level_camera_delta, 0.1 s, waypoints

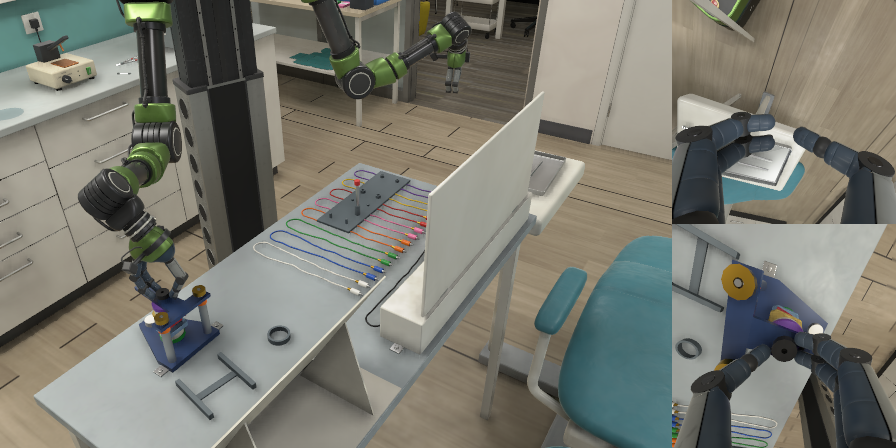R -383 774 934, -1 100 0, -97 -1 23, 26, tips 0 -24 145, 12 20 146, -12 18 146. L 371 728 1882, 0 100 -1, 34 1 94, 17, tips 0 18 130, 12 -17 131, -12 -16 130. Base. Camera 909, -2 55 83, 100 3 0

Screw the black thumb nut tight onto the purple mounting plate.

R500499500501445499494t500502501i500496500m500497501 L501500500500500500499t500499500i500500500m500500500 B500499500
